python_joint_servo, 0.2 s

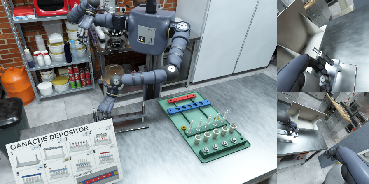R joints 87 73 -44 137 -92 103 -120, 379 -270 402, 0 0 -100, 100 0 0, 96, tips 15 -12 123, 21 106 124, 4 106 125, -13 107 122, -28 104 102. L joints 65 8 -76 67 34 -66 55, 665 -20 90, 1 0 -100, -99 12 -1, 22, tips 16 -27 124, 23 -65 125, 6 -64 125, -10 -43 56, -22 -42 51. Torso joints 831. Base. Camera 1364 475 914, -74 -31 -60, -40 92 2
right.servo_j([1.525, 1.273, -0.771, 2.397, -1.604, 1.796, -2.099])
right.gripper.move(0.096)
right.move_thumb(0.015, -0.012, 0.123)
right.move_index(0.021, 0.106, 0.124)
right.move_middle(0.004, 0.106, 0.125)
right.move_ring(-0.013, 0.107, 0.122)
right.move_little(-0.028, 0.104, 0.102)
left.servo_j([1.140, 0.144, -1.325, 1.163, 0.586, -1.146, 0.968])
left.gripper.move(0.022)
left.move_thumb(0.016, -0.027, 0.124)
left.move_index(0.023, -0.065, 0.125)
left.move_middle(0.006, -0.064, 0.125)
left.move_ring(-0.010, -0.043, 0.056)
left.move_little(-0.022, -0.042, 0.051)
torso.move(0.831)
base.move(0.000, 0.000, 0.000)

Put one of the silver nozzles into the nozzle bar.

left.servo_j([1.140, 0.145, -1.324, 1.165, 0.586, -1.148, 0.968])
left.gripper.move(0.009)
left.move_thumb(0.016, -0.026, 0.124)
left.move_index(0.023, -0.064, 0.125)
left.move_middle(0.006, -0.063, 0.125)
left.move_ring(-0.011, -0.044, 0.055)
